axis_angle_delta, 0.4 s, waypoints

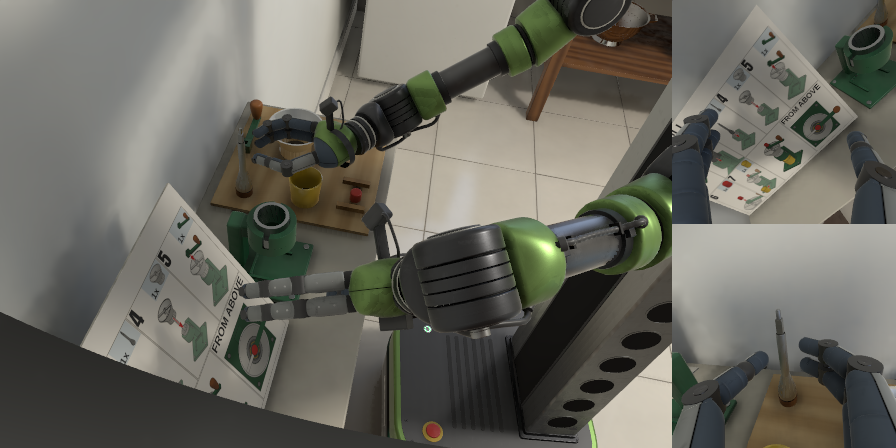R 554 -59 114, 99 8 -13, 8 -100 0, 31, tips 0 -25 145, 12 24 147, -12 24 147. L 463 297 229, 79 -19 -58, -58 -52 -62, 126, tips 0 75 145, 12 -74 147, -12 -74 147. Base. Camera 444 651 782, -2 -64 -77, -100 -6 7

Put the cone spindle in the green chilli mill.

right position: 3.0 0.6 -0.6; rotation: 0.05 0.09 -1.00 2.3; gripper: 1.9; thumb: 0.0 0.7 0.0; index: 0.0 -0.6 0.0; middle: 0.0 -0.6 0.0
left position: 0.0 0.1 0.0; rotation: -0.93 -0.36 -0.03 0.2
base: 0.0 0.0 0.0
